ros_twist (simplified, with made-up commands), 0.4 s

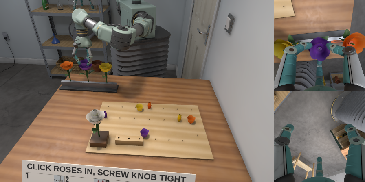R 348 -400 343, 0 0 -100, 0 100 0, 142, tips 0 -82 147, 71 41 147, -71 41 147. L 446 294 183, 9 13 -99, 100 -1 9, 45, tips 0 30 146, 26 -15 146, -28 -16 146. Base. Camera 492 1307 672, -28 -76 -58, -94 34 0

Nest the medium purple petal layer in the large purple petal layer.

right_twist: {linear: {x: 0.000, y: 0.000, z: 0.000}, angular: {x: 0.00, y: 0.00, z: 0.00}}
right_gripper: {position: 0.142}
right_thumb: {thumb_x: 0.000, thumb_y: 0.000, thumb_z: 0.000}
right_index: {index_x: 0.000, index_y: 0.000, index_z: 0.000}
right_middle: {middle_x: 0.000, middle_y: 0.000, middle_z: 0.000}
left_twist: {linear: {x: -0.002, y: 0.001, z: -0.003}, angular: {x: 0.00, y: 0.00, z: 0.00}}
left_gripper: {position: 0.030}
left_thumb: {thumb_x: 0.000, thumb_y: 0.000, thumb_z: 0.000}
left_index: {index_x: 0.000, index_y: 0.000, index_z: 0.000}
left_middle: {middle_x: 0.000, middle_y: 0.000, middle_z: 0.000}
cmd_vel: {linear: {x: 0.000, y: 0.000}, angular: {z: 0.000}}
